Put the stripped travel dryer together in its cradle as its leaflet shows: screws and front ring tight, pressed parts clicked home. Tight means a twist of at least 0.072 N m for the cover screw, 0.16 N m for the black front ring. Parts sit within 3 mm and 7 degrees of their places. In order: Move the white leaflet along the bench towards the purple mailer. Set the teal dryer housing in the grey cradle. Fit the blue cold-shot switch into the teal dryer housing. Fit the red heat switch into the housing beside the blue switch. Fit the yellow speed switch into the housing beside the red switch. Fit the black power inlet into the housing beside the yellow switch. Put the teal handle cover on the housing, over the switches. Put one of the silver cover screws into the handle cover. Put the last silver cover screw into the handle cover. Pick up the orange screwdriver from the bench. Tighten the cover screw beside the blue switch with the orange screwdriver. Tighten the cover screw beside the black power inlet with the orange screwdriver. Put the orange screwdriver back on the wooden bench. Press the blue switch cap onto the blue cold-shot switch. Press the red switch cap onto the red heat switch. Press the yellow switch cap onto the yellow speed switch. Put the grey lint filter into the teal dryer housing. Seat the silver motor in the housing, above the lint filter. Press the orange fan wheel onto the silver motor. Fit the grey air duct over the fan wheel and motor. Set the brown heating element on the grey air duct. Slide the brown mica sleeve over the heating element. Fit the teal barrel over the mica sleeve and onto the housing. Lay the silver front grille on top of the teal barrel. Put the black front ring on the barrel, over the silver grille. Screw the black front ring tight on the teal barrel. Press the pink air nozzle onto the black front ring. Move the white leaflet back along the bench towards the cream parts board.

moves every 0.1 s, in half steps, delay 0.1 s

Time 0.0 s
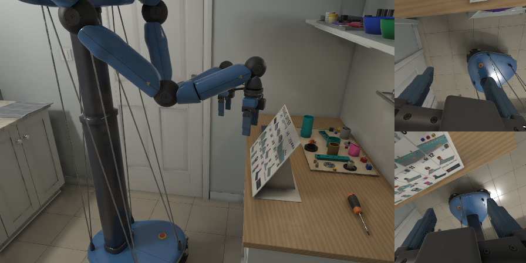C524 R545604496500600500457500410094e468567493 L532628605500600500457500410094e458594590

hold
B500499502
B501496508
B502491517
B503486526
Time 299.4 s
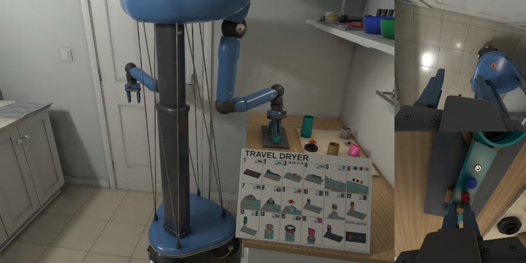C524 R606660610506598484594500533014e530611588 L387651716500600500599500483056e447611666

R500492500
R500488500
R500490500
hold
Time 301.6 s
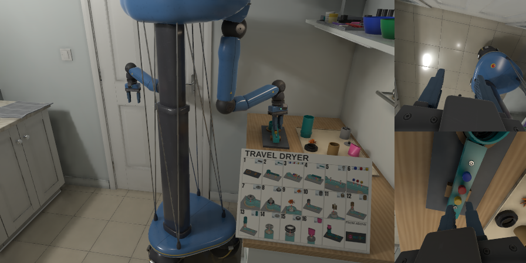C524 R608653610506599486596498527022e532611589 L387651716500600500599500483056e447611666

R563458501527574492500
R563458501529578492500
R561456499529580494500
R561452499529580494500
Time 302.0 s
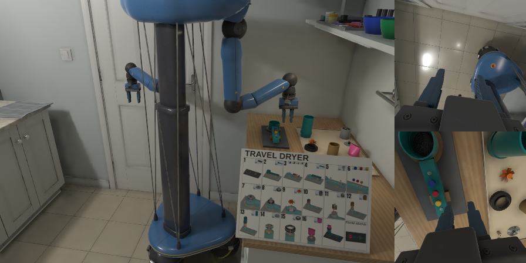C524 R621643610508600502596493474028e543611593 L388651716500600500599500483056e447611666

R561450499525582492500
R563446497522582491500
R566440493520584489500
R572436490516584486500
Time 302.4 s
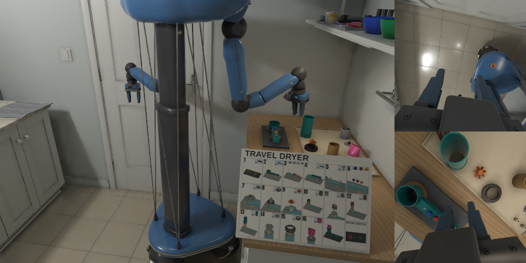C524 R637630610522597514555499417028e555610593 L387651716500600500599500483056e447611666

R576434489512582486500
R572436488508570487500
R566444490504554488500
R552456491501536492500
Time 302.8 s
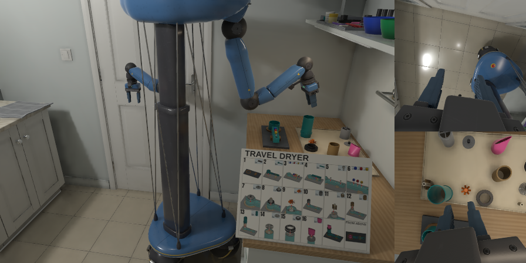C524 R653616607537593504502504400028e567606596 L387651716500600500599500483056e447611666

R533470495499520496500
R517484496
hold
R500500500500500500500
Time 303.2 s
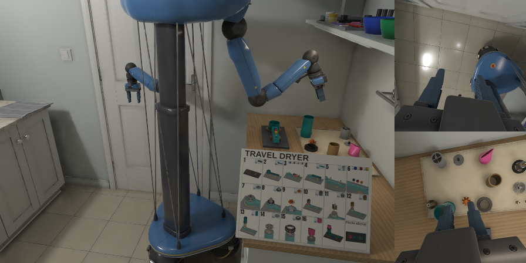C524 R659610606540592499488504401028e572604597 L388651716500600500599500483056e447611666

R498500500
R500500500 L500500500
R500506500 L500506500
R500516500e500516500 L500516500e500516500
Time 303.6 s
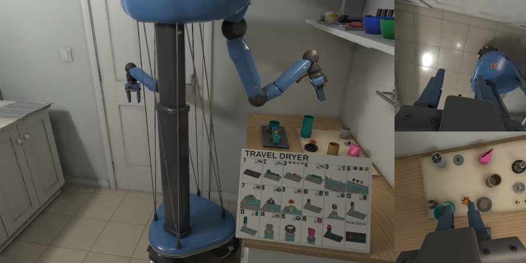C524 R659610606540592499488504401028e572604597 L387651716500600501599500483056e447611666

R500528500e502532500 L500528500e500532500
R500538500e502540500 L500536500e500540500
R500546500e496542499 L500544500e500540500
R500552500e494544499 L500552500e502540498
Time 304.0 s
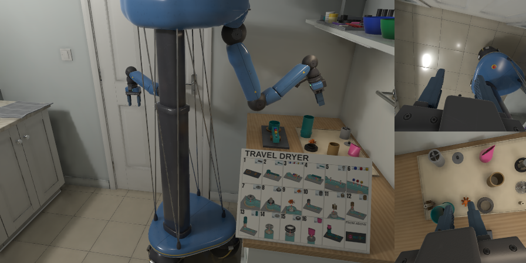C524 R659619606540592499488504401028e572612597 L387660716500600500599500483056e447619666

R500546500e496542499 L500548500e502540498
R498540500e500540500 L500540500e500540500
R498538500e500540500 L500538500e500540500
R500540500e500540500 L500540500e500540500
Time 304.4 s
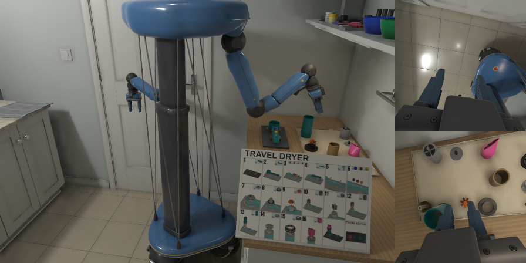C524 R659629606540592499488504401028e571621597 L387670716500600500599500483056e448628666

R500538500e502540500 L500538500e500540500
R500538500e502540500 L500538500e500540500
R500538500e500540500 L500538500e500540500
R500540500e500540500 L500540500e500540500
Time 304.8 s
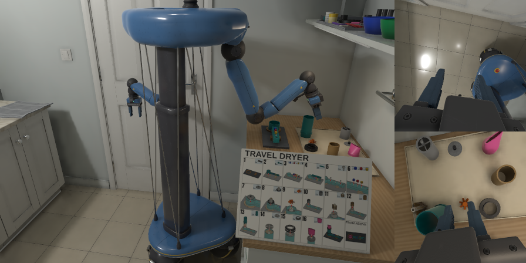C524 R659638606540592499488504401028e571630597 L388679716500600500599500483056e448637666

R500540500e500540500 L500540500e500540500
R500538500e502540500 L500538500e500540500
R500538500e500540500 L500540500e500540500
R500538500e500540500 L500538500e500540500
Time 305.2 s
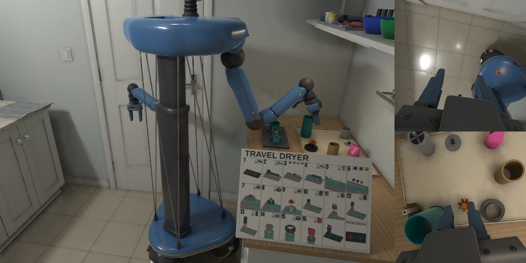C524 R659646606540592499488504401028e571637597 L388686716500600500599500483056e448643666

R500540498e500540500 L500538500e500540500
R500536498e502540500 L500536500e500540500
R500528500e506538501 L500528500e498540502
R500516500e506526501 L498516500e498528502
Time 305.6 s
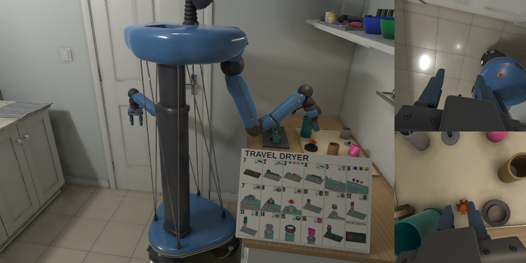C524 R659655606540592499488504401028e572648597 L388695716500600500599500483056e447655666

hold
R500500500
hold
hold
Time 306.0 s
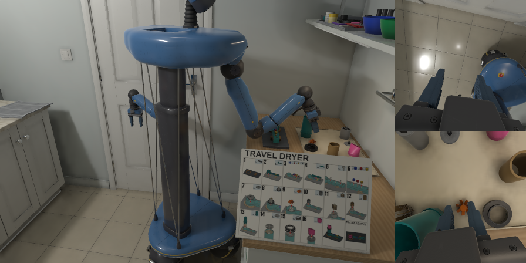C524 R659655606540592499488504401028e572649597 L387696716500600500599500483056e447656666

R518498499
R541496496500500502500
R568498492499502506500
R589502489499504510500 L502500498
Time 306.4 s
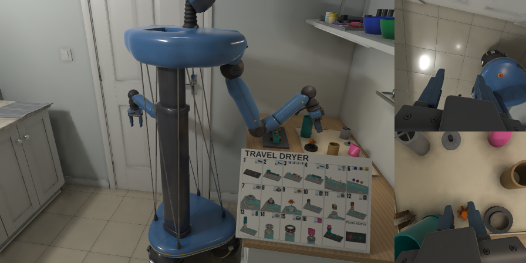C524 R668655605538593498488503401028e580646597 L387696716500600500599500483056e447656666

R605510487500504512500
R613516488500506512500 L500500500
R607520489499506510500
R597524488499504510500
